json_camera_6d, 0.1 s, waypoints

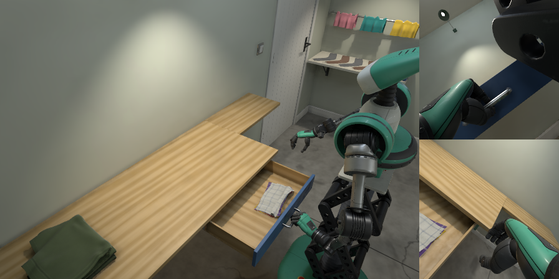R 504 52 1731, -18 83 53, -86 -40 32, 37, tips 15 21 124, 21 73 126, 4 73 125, -12 73 122, -27 75 109. L 409 390 1493, -53 11 84, 35 93 9, 0, tips 16 -40 124, 17 -49 124, 7 -45 63, -11 -42 56, -22 -42 51. Base. Camera 1924, 1 -83 -56
{"right": {"position": [0.504, 0.052, 1.731], "rotation": [-0.478, 0.393, -0.786, -0.859, -0.395, 0.325], "gripper": 0.037, "thumb": [0.015, 0.021, 0.124], "index": [0.021, 0.073, 0.126], "middle": [0.004, 0.073, 0.125], "ring": [-0.012, 0.073, 0.122], "little": [-0.027, 0.075, 0.109]}, "left": {"position": [0.409, 0.390, 1.493], "rotation": [0.777, -0.339, 0.530, 0.345, 0.934, 0.091], "gripper": 0.000, "thumb": [0.016, -0.040, 0.124], "index": [0.017, -0.049, 0.124], "middle": [0.007, -0.045, 0.063], "ring": [-0.011, -0.042, 0.056], "little": [-0.022, -0.042, 0.051]}, "base": [0.000, 0.000, 0.000]}

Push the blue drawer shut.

{"right": {"position": [0.504, 0.052, 1.731], "rotation": [-0.478, 0.392, -0.786, -0.859, -0.395, 0.325], "gripper": 0.037, "thumb": [0.015, 0.021, 0.124], "index": [0.021, 0.074, 0.125], "middle": [0.004, 0.073, 0.126], "ring": [-0.013, 0.073, 0.122], "little": [-0.028, 0.076, 0.109]}, "left": {"position": [0.379, 0.376, 1.511], "rotation": [0.776, -0.339, 0.532, 0.344, 0.934, 0.094], "gripper": 0.000, "thumb": [0.018, -0.065, 0.112], "index": [0.022, -0.027, 0.112], "middle": [0.007, -0.045, 0.063], "ring": [-0.011, -0.042, 0.056], "little": [-0.021, -0.041, 0.051]}, "base": [0.000, 0.000, 0.000]}
